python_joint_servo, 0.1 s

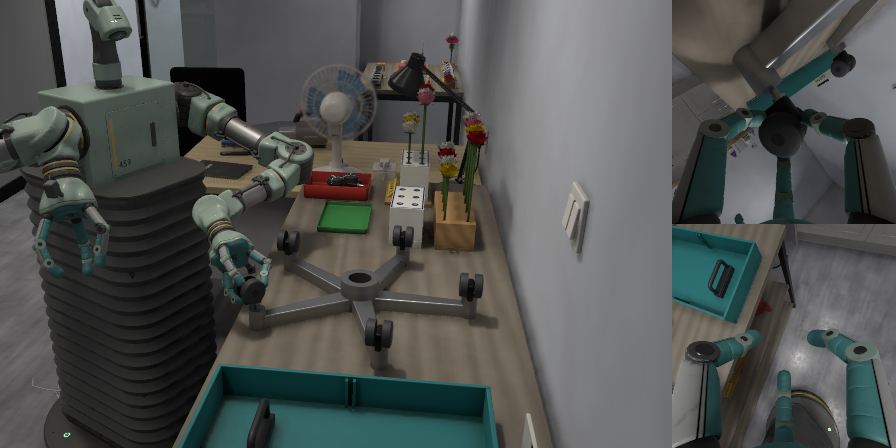R joints 111 77 -93 126 -147 113 -5, 463 -440 229, 51 -26 -82, -85 -31 -42, 60, tips 0 -38 147, 33 19 147, -33 19 146. L joints 75 8 -102 106 20 -82 19, 568 -145 94, 83 -47 -31, 53 84 13, 44, tips 0 31 146, 25 -16 146, -26 -15 147. Torso joints 302. Base. Camera 1391 -1060 742, -51 77 -39, 83 56 1
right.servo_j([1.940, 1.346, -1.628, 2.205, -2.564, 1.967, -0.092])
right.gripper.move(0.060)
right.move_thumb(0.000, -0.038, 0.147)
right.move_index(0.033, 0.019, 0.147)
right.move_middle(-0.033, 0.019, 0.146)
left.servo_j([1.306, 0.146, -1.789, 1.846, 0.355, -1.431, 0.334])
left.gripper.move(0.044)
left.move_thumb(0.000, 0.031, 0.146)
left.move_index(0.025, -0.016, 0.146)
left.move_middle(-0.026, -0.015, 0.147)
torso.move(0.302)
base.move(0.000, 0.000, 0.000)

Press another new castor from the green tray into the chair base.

right.move_thumb(0.000, -0.038, 0.146)
right.move_index(0.034, 0.019, 0.147)
right.move_middle(-0.033, 0.019, 0.147)
left.servo_j([1.291, 0.144, -1.805, 1.831, 0.329, -1.423, 0.346])
left.gripper.move(0.029)
left.move_thumb(-0.001, -0.002, 0.129)
left.move_index(-0.010, 0.006, 0.123)
left.move_middle(0.019, 0.011, 0.107)
